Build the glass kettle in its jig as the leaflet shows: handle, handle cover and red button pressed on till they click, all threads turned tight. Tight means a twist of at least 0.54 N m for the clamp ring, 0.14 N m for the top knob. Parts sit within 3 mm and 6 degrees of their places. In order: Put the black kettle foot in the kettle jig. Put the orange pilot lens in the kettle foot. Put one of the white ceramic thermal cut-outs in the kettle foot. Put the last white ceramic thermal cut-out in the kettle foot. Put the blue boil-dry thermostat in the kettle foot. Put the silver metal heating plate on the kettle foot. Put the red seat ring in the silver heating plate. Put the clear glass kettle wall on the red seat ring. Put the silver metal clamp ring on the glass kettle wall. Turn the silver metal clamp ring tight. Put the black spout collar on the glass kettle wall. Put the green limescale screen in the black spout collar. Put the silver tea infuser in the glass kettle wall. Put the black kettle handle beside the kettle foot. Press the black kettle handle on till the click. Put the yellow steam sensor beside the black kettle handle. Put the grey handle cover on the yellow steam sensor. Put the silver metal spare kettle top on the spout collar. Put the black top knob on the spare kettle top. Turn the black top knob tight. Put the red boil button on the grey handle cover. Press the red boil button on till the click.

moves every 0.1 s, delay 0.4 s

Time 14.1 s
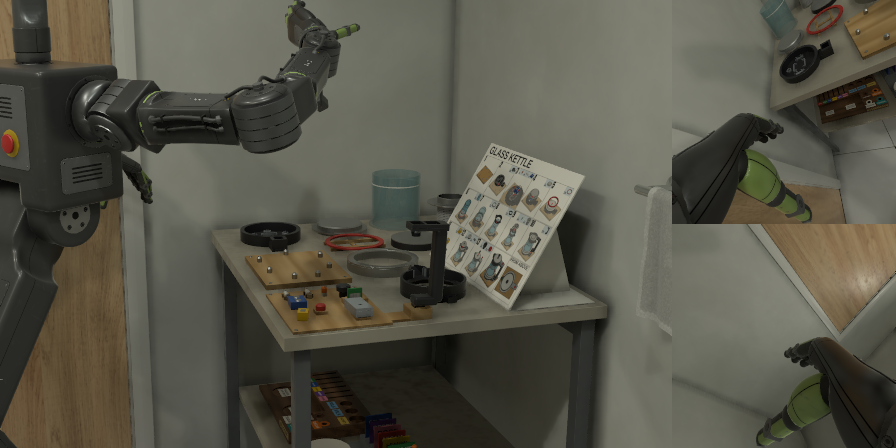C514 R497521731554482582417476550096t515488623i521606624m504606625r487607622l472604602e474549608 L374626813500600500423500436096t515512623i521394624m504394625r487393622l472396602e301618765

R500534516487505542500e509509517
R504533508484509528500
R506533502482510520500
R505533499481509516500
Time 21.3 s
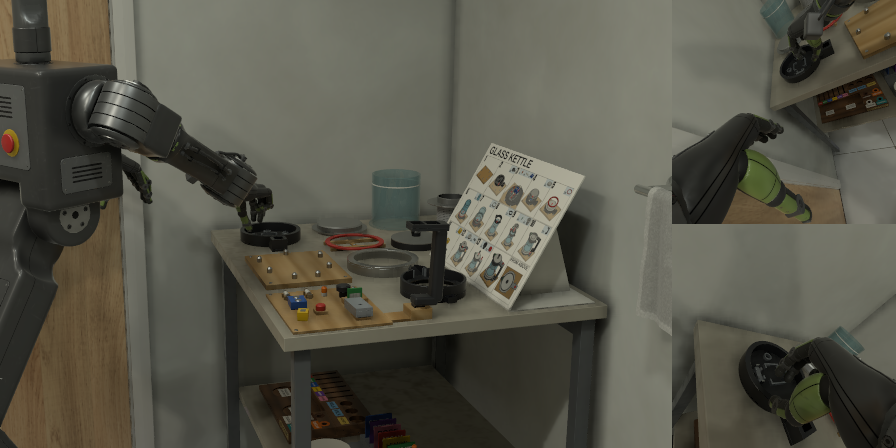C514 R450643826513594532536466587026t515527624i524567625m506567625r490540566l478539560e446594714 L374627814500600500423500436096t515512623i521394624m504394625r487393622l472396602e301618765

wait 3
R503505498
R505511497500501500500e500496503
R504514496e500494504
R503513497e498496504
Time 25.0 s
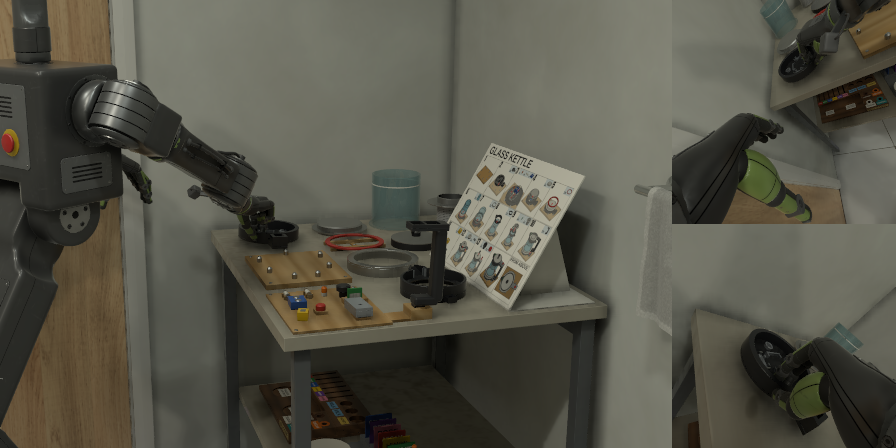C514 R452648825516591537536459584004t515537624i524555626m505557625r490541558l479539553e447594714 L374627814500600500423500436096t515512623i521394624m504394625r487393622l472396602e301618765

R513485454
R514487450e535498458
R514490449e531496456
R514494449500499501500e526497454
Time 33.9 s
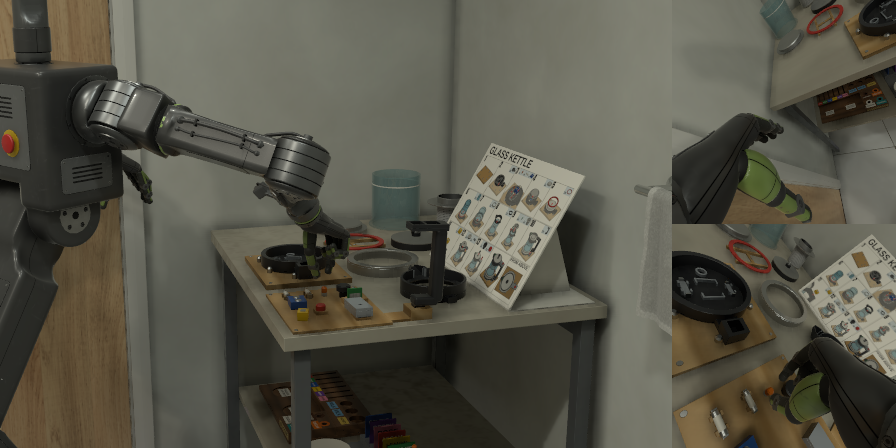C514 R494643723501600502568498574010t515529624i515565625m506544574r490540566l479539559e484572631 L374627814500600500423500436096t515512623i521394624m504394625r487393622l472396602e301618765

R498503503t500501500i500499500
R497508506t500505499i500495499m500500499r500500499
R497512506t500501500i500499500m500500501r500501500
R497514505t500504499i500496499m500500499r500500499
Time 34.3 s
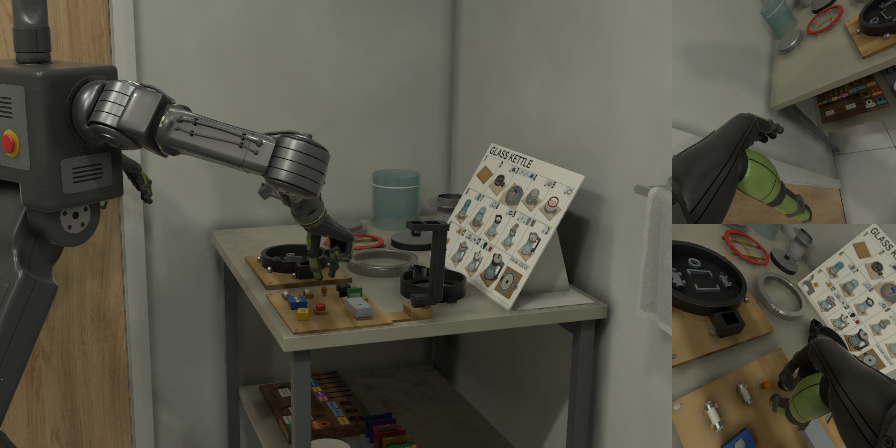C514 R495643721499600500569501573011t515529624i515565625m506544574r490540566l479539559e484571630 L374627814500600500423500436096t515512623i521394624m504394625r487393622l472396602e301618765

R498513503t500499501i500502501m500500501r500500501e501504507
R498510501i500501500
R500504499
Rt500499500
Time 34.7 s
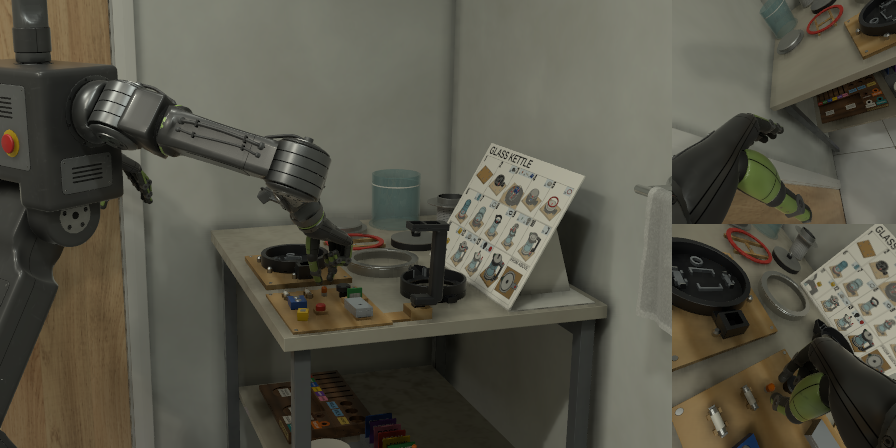C514 R495647723499600500569501573006t515531624i515562625m506544574r490540566l479539559e484574632 L374627814500600500423500436096t515512623i521394624m504394625r487393622l472396602e301618765

hold
Rt500506500i500496501
R499499500t500505500i500496500
Rt500505500i500495500
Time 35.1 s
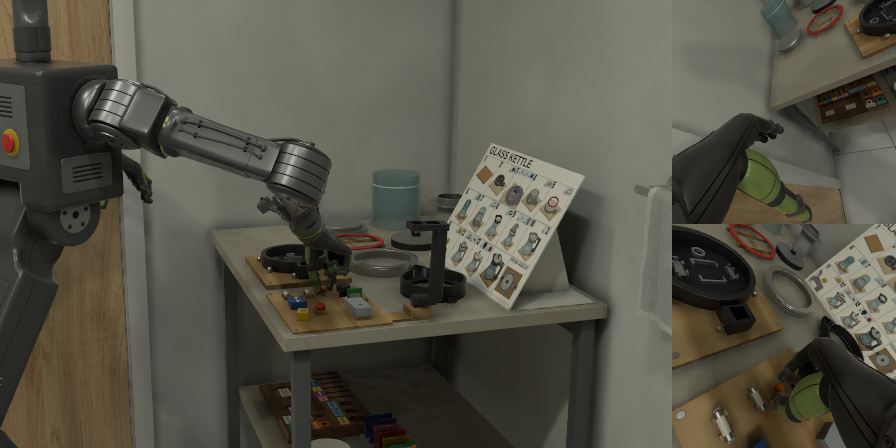C514 R495651724499600500569501573008t515530625i516563625m506544575r490540566l479539559e484575634 L374627814500600500423500436096t515512623i521394624m504394625r487393622l472396602e301618765

Rt500502499i500496499m500500499r500500499
Rt500506498i501493498m500500498r500500498l500500499
Rt501511496i502489496m500500497r500500497l500500497
Rt501512496i502489496m500500497r500500497l501500497
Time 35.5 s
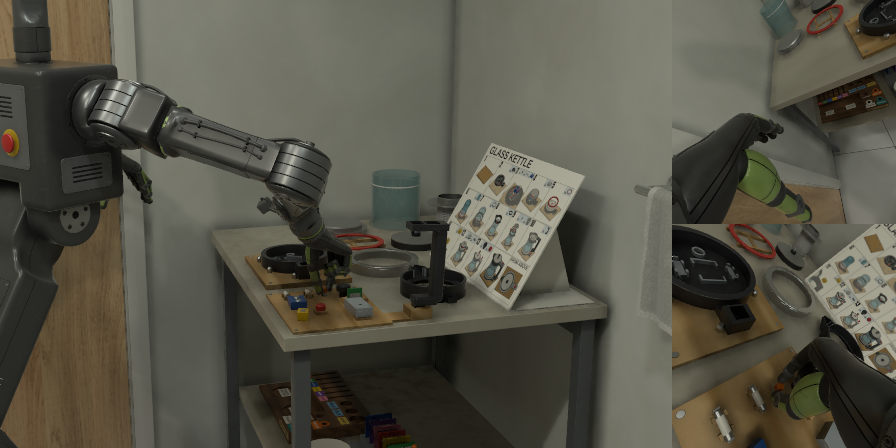C514 R495651724500600500569500573002t515534625i516560626m506544575r490540566l479539559e484575634 L374627814500600500423500436096t515512623i521394624m504394625r487393622l472396602e301618765

Rm500500497r500500497
Rm500500497r500500497l501501498
Rt501510497m500500497r500500497l500500498
Rm500500497r500500497l500500498
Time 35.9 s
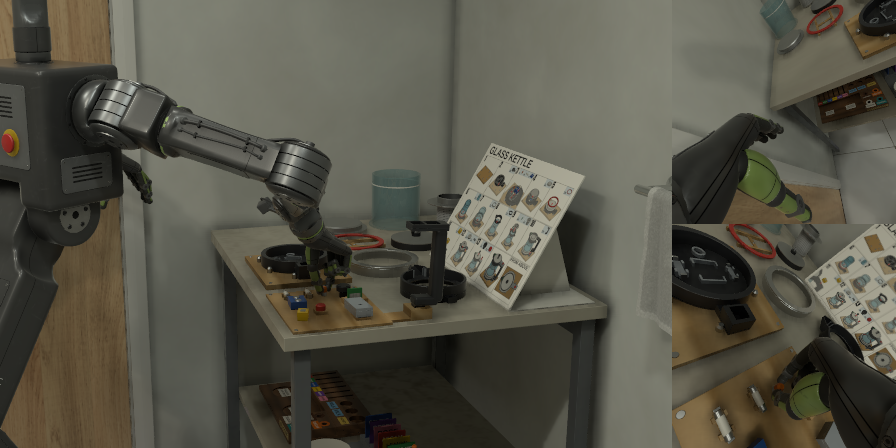C514 R495651724500600500569500573000t515536624i516558625m506544573r490540564l478540557e484575634 L374627814500600500423500436096t515512623i521394624m504394625r487393622l472396602e301618765

R499497500m500500497r500500497l500500498
R499491501
R498484505500501499500t502510497m500500497r500501498l500501498
R494479517500504499500
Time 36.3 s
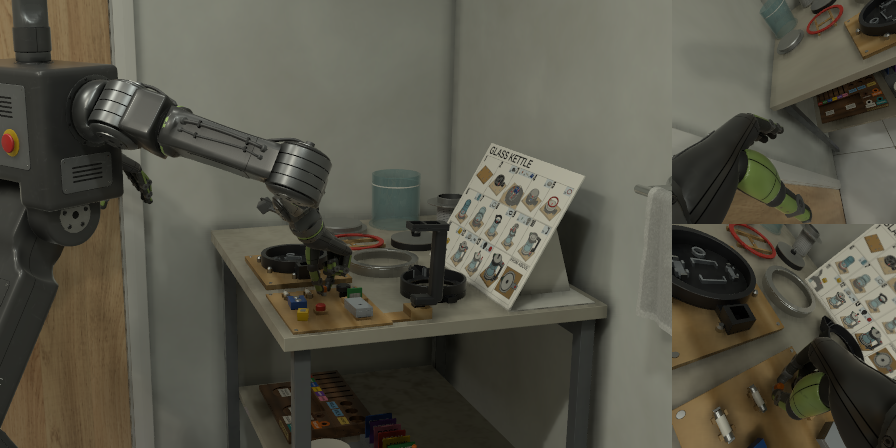C514 R495651724500600500569500573000t515536624i516558625m506544569r490540561l479540555e484575634 L374627814500600500423500436096t515512623i521394624m504394625r487393622l472396602e301618765

R489476529500506500500
R486475540500508500500m500501498r500501499l500501499
R484477545500509500500
R482482549500510500500e501510556
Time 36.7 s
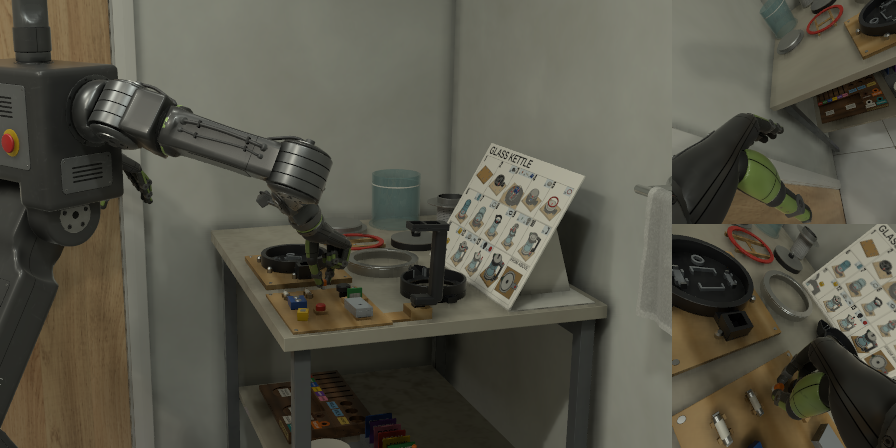C514 R494647725500600500570500572000t515536624i516558625m507544566r490540558l479541552e484575635 L374626814500600500423500436096t515512623i521394624m504394625r487393622l472396602e301618765

R482488551500510500500m500500499r499501499e496510560
R482495551500510500500e490510561
R482500551500510500500e485509560
R482508550500510500500r500501499
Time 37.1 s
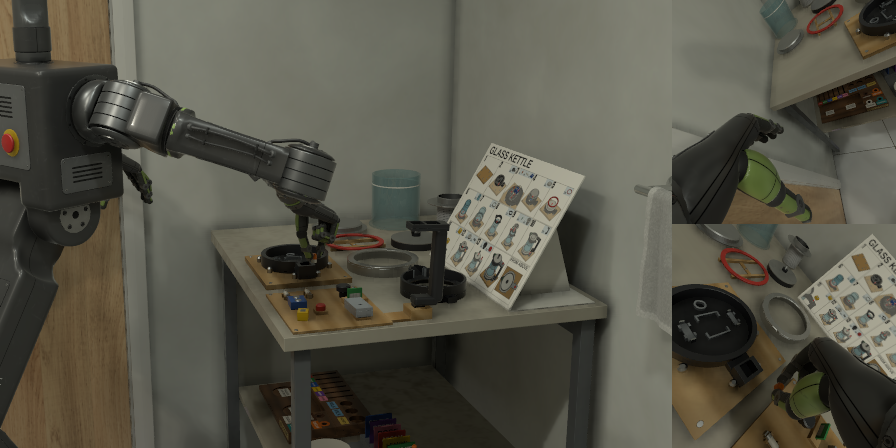C514 R488637743500600500578500563001t515536624i516558625m507545564r490541557l478542551e486578650 L374627814500600500423500436096t515512623i521394624m504394625r487393622l472396602e301618765

R483513549501510499500
R484514545501510499500
R486514538501508500500
R490512526501505500500
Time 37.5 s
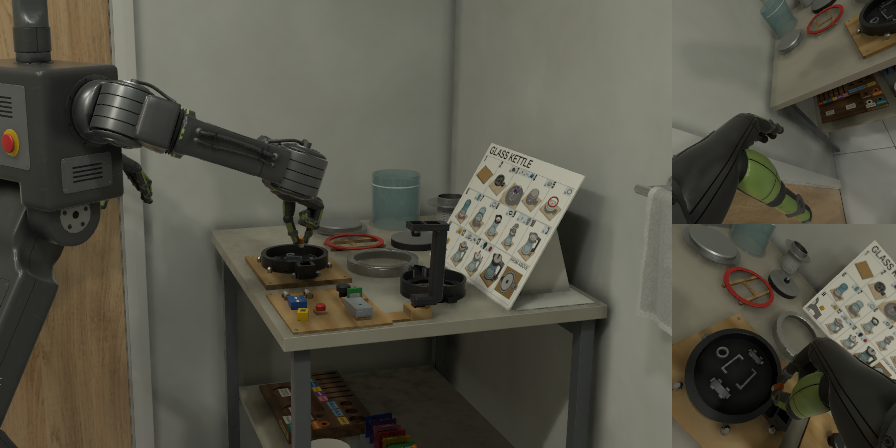C514 R481636765499600500586501550001t515536624i516558625m507545563r490542556l478542551e482582676 L374627814500600500423500436096t515512623i521394624m504394625r487393622l472396602e301618765

R495510514501503500500
R499505505
R500501500
hold
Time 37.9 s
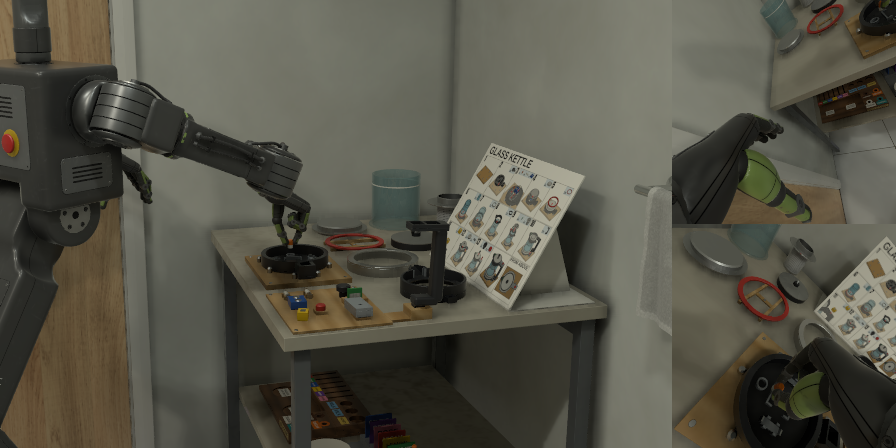C514 R474643784499600501592500539001t515536624i516558625m507545563r490543556l478542551e470587697 L374627814500600500423500436096t515512623i521394624m504394625r487393622l472396602e301618765

hold
hold
hold
R501499498
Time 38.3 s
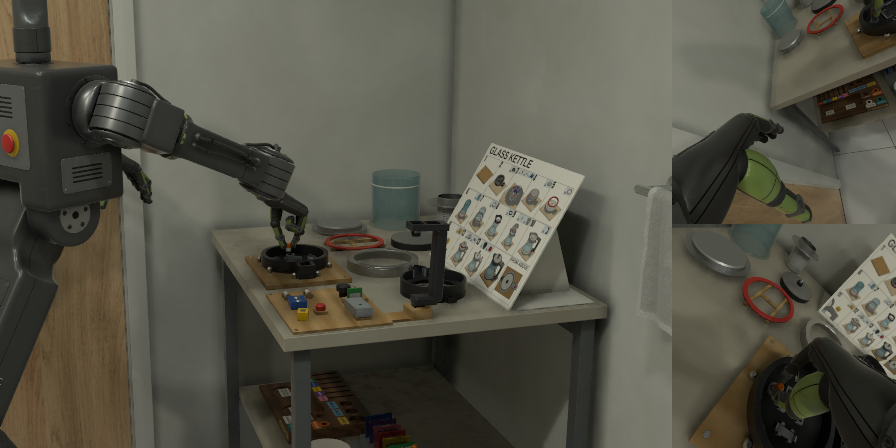C514 R473645787500600501593500537001t515536624i516558625m507545563r490543556l478542551e466588701 L374627814500600500423500436096t515512623i521394624m504394625r487393622l472396602e301618765

hold
R501499498
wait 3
R501502499
R502504499
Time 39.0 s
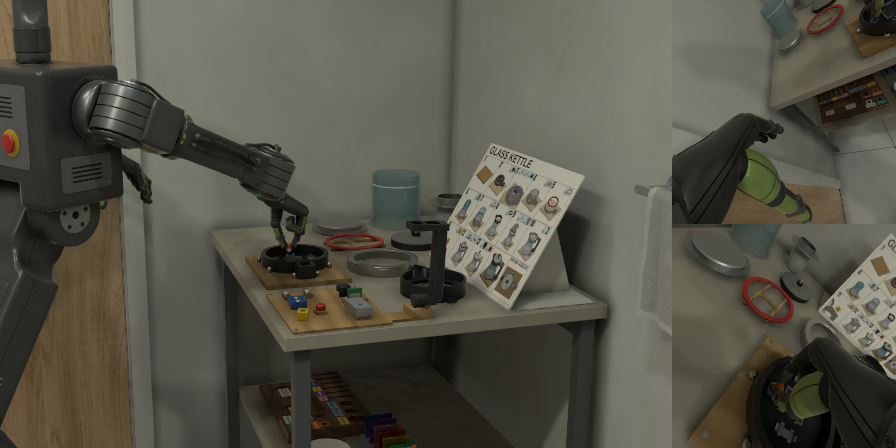C514 R474645786500600501593500537001t515536624i516558625m507545563r490543556l478542551e466588701 L374627814500600500423500436096t515512623i521394624m504394625r487393622l472396602e301618765

R502505499
R501504499
R500503499
hold
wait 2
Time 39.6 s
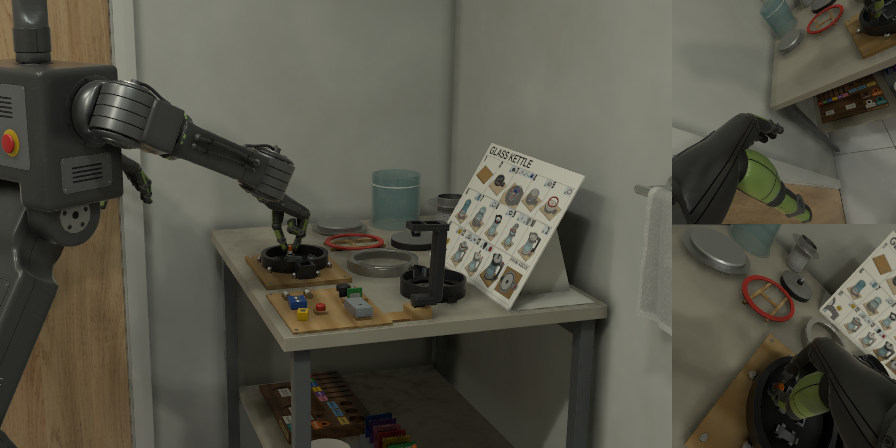C514 R474647787500600501593500537001t515536624i516558625m507545563r490543556l478542551e466589701 L374627814500600500423500436096t515512623i521394624m504394625r487393622l472396602e301618765

R500500498
R500501498t502508498i501492498
Rt500503499i500497499
Rt500499500i500501500
Rt500497500i500503500
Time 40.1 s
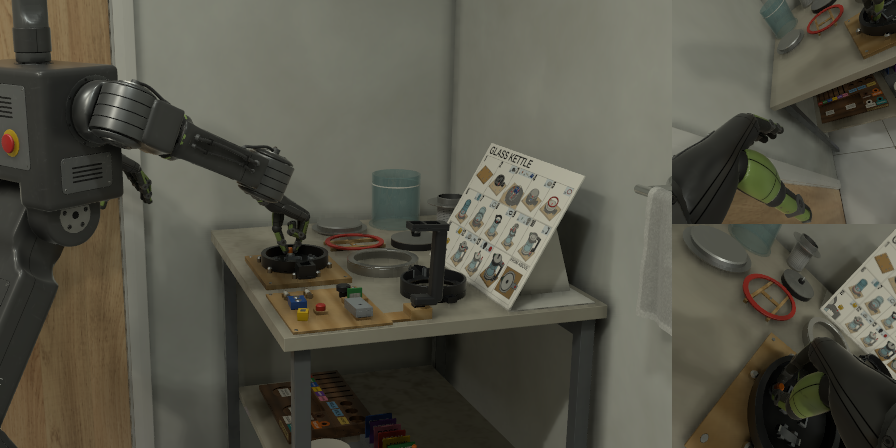C514 R474648787500600501593500537001t515536624i516558625m507545563r490543556l478542551e465589701 L374627814500600500423500436096t515512623i521394624m504394625r487393622l472396602e301618765

Rt500497500i500503500
hold
R500499499t500498500m500500502r500499502l500499501
Ri500502500m500497504r500497503l500500503
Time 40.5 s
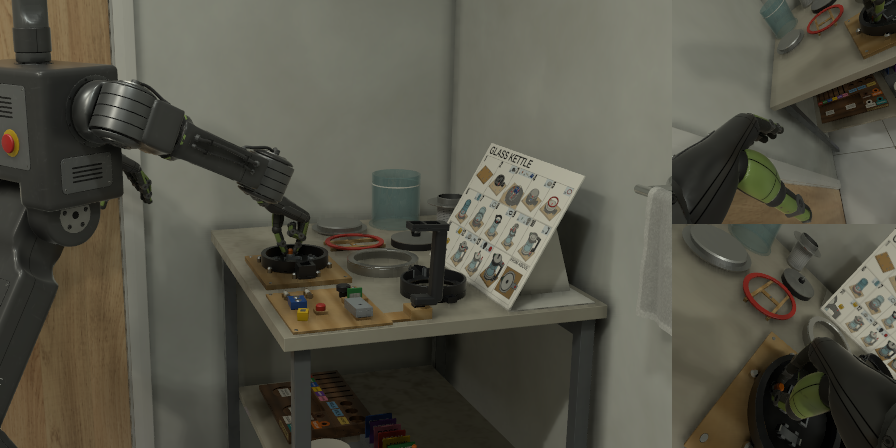C514 R474648786500600501593500537002t515534624i516559625m507545563r490543556l478542551e465589701 L374627814500600500423500436096t515512623i521394624m504394625r487393622l472396602e301618765

R500497499m500500505r500498506l500499503
R500490498t500499500m500500504r500499504l501498506e503494501
R500483494t500498500i499501500m500499504r500500503e508491497
R501480483500501500500m500500506r500500502
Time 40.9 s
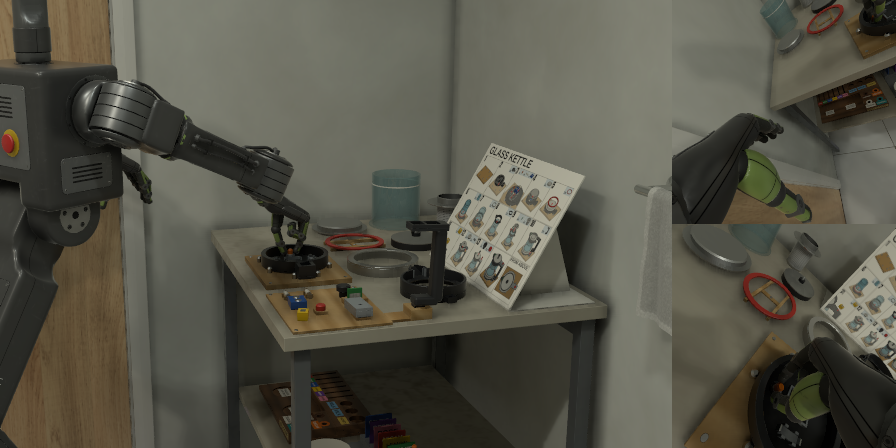C514 R474648787500600501593500537006t515532624i516562625m507545564r490542557l478541552e465589701 L374627814500600500423500436096t515512623i521394624m504394625r487393622l472396602e301618765

R501482471r500500502l500500502
R501486457500501500500r500500502l500500502
R500492447500502500500m499500502r500500502
R501493442499503500500r500500502e521498455
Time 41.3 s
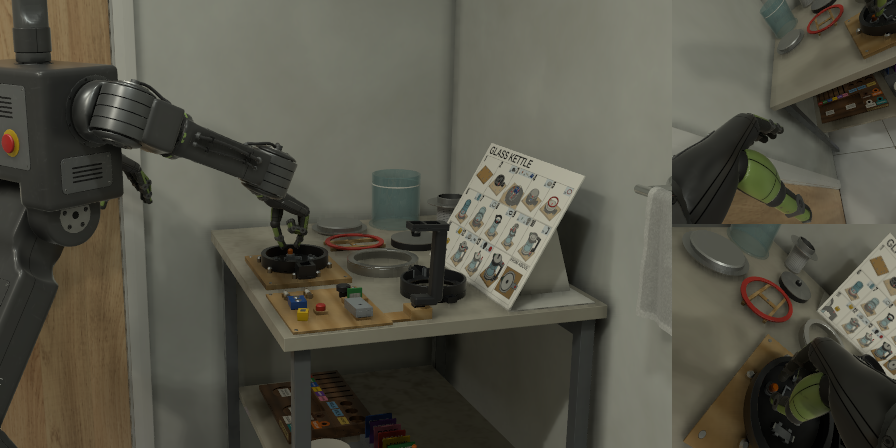C514 R474644785500600501593500537008t515530624i516563625m507543569r490540562l479539558e467587701 L374627814500600500423500436096t515512623i521394624m504394625r487393622l472396602e301618765

R500494442r500500502e518496455
R500495442499502500500e515496454
R500498442499502500500e512496452
R500502442499502500500e509495451
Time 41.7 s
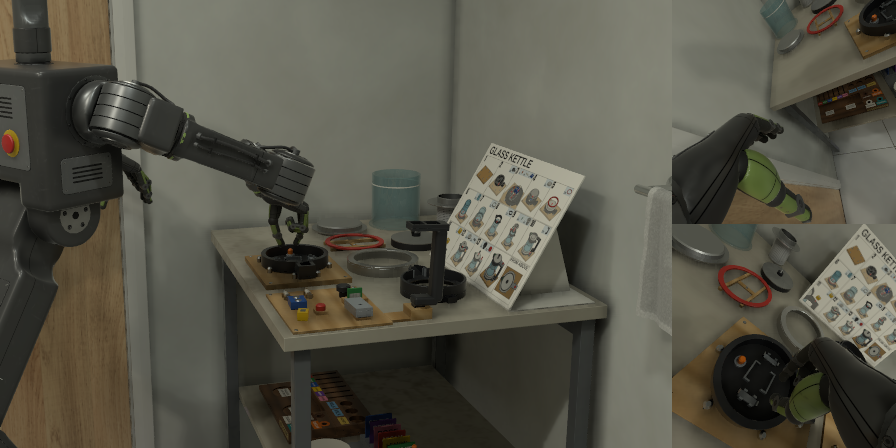C514 R474639766500600502594499535009t515530624i515564625m506544574r490540565l478539560e476587687 L374627814500600500423500436096t515512623i521394624m504394625r487393622l472396602e301619765

R500507443499502500500e505495451
R500511447499502501500e502494455
R500512453499502501500
R500510465500502500500
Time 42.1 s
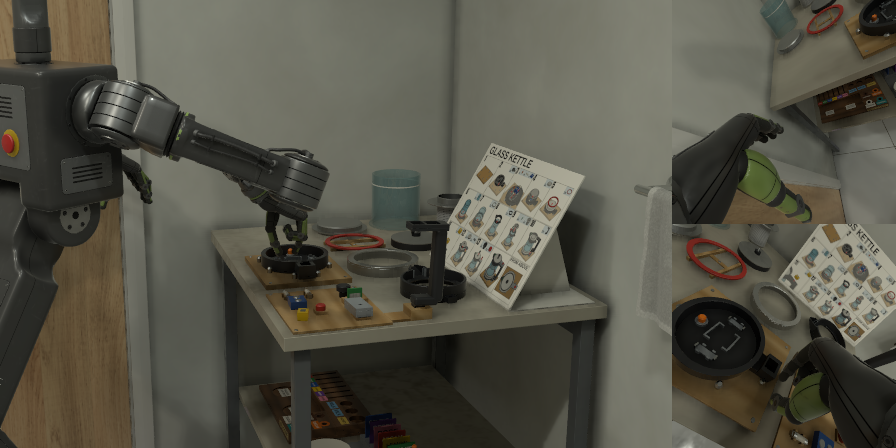C514 R475637742501600501595499532009t515530624i515564625m506543574r490540566l478539560e483585667 L374627814500600500423500436096t515512623i521394624m504394625r487393622l472396602e301618765

R499506477
R499503488
hold
hold
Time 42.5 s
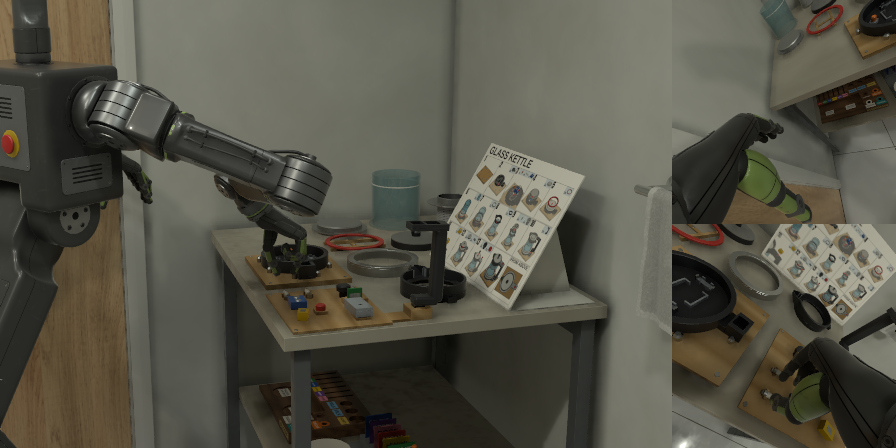C514 R475642720500600500596500529009t515530624i515564625m506543574r490540566l478539560e484583647 L374627814500600500423500436096t515512623i521394624m504394625r487393622l472396602e301619765

hold
hold
hold
R499499500
hold
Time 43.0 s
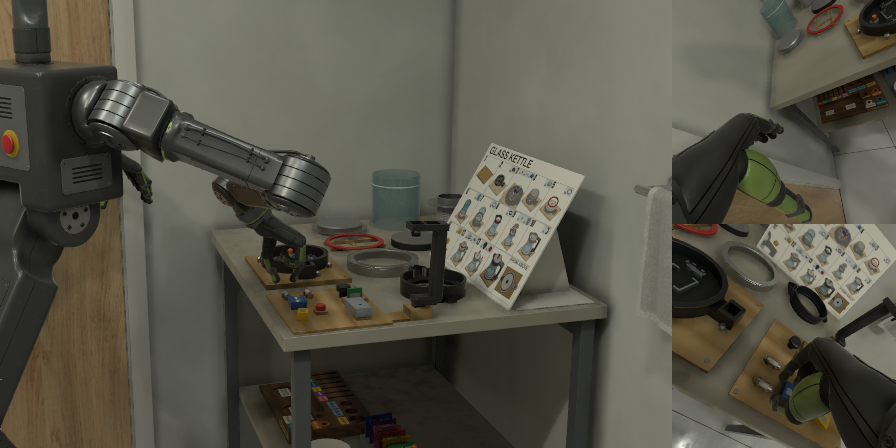C514 R475644716500600501596500529009t515530624i515564625m506543574r490540566l478539560e484582641 L374627814500600500423500436096t515512623i521394624m504394625r487393622l472396602e301619765

R499499500
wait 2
R500504502
R500509505
R500513507499500500500
R500514506
R500513503
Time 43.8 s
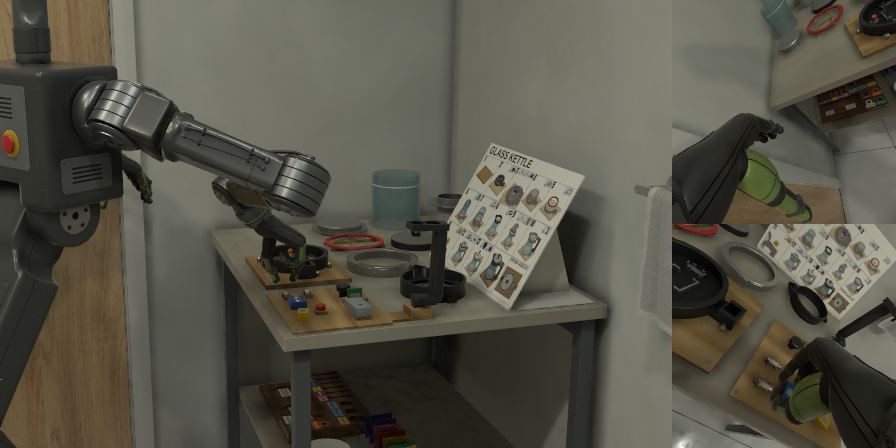C514 R475644716500600500596500529009t515530624i515564625m506543574r490540566l478539560e484582641 L374627814500600500423500436096t515512623i521394624m504394625r487393622l472396602e301619765

R500511501
hold
R499501499
hold
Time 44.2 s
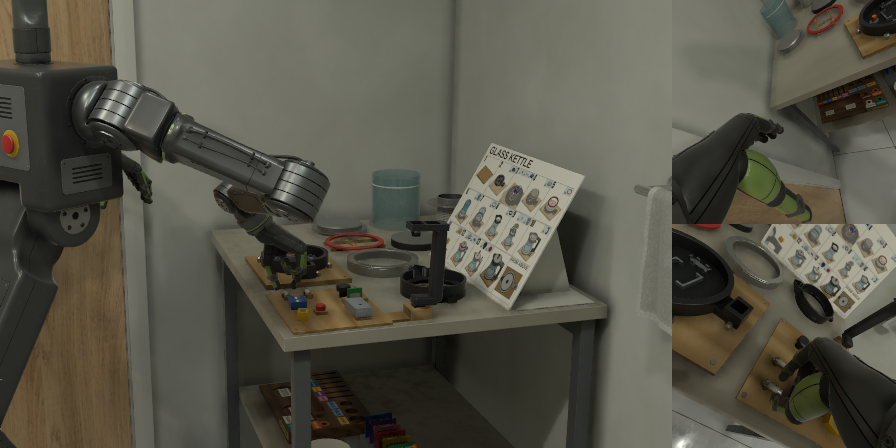C514 R475649719500600499596500529009t515530624i515564625m506543574r490540566l478539560e483585644 L374627814500600500423500436096t515512623i521394624m504394625r487393622l472396602e301619765

hold
Rt500504500i501495500
hold
hold
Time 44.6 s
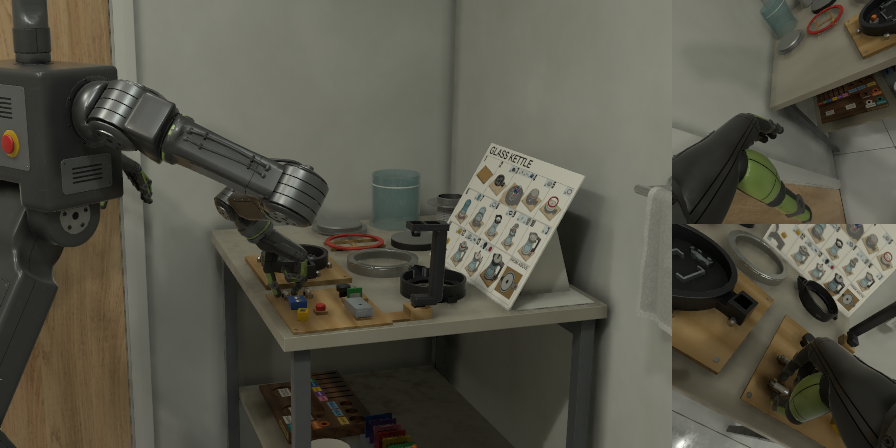C514 R475652719500600499596500529009t515530624i515564625m506543574r490540566l478539560e482586645 L374627814500600500423500436096t515512623i521394624m504394625r487393622l472396602e301619765

Rt500503500i500495500
Rt500503500i500495500
Rt500503500i501494500
Rt500503500i500499499
Rt500503500i500500499
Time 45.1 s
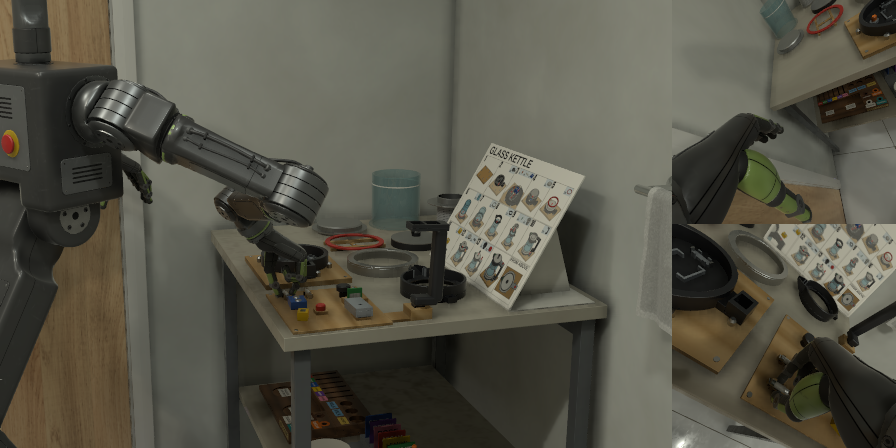C514 R475652719500600499596500529003t515533624i516560626m506543574r490540566l478539560e482587645 L374627814500600500423500436096t515512623i521394624m504394625r487393622l472396602e301619765

Rt500504500
Rt500501500i501496499
Rt500504499i501490498m500500498r500500499l501500499
Rt500508497i502486496m500500497r500500497l501500497
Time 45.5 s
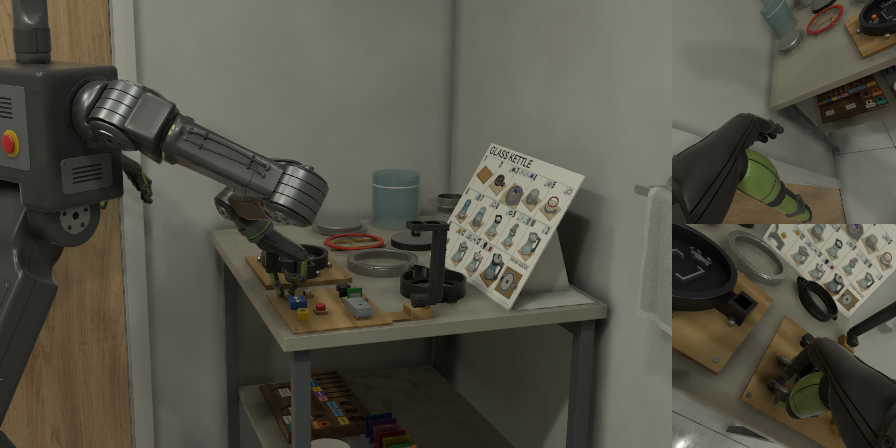C514 R475652719500600500596500528000t515536624i516557626m506543574r490540566l478539560e482586645 L374627814500600500423500436096t515512623i521394624m504394625r487393622l472396602e301619765

Rt500509496i502486495
Rt501511496i503486495m500500497r500500497
Rm500500497r500500497l501500497
Ri502487496
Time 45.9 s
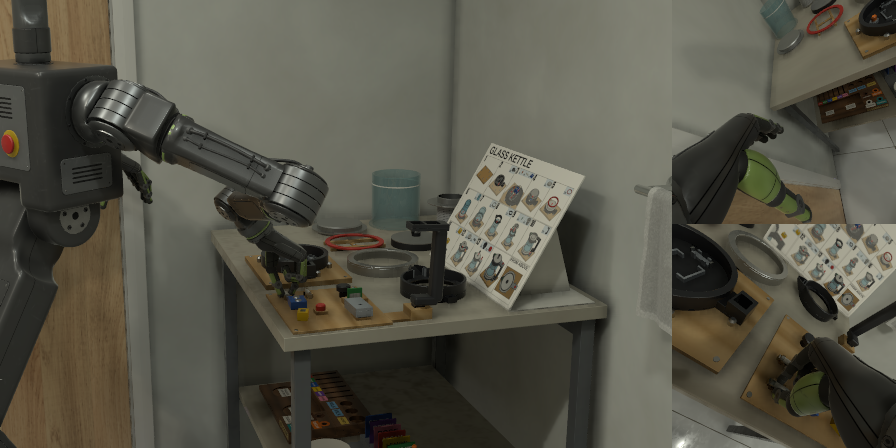C514 R475652719500600500596500529000t515538624i516558626m506543574r490540566l479539560e482586645 L374627814500600500423500436096t515512623i521394624m504394625r487393622l472396602e301619765

Rm501500497r500500497
R499498500m501500497r500500497l500500498
R499492501
R498484504t501510497m500500497r500501497l500500498
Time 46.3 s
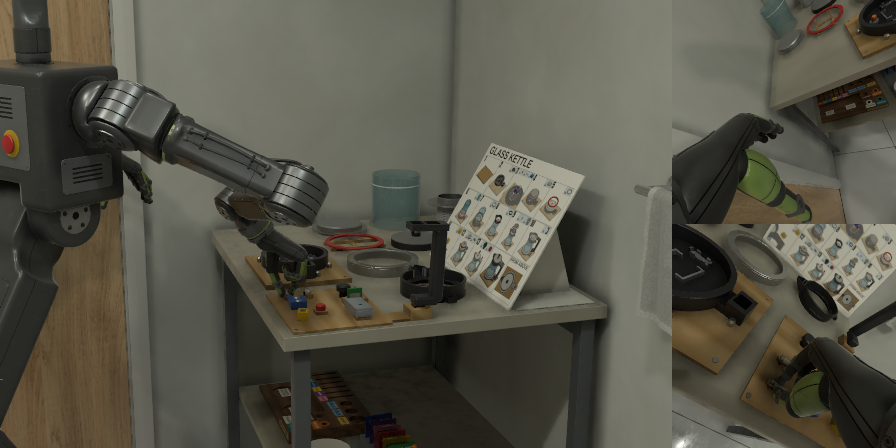C514 R475652719500600499596500528000t516538624i517556626m506544570r490540562l479539556e482586645 L374627814500600500423500436096t515512623i521394624m504394625r487393622l472396602e301619765

R497479513t500504499i501492497m500500497l500501498
R496477524m500501498r500502499l500501499e503498525
R495478536t500505498i501493497l500501500e502500537
R496486527t501507498i502492497r499502500l500501500
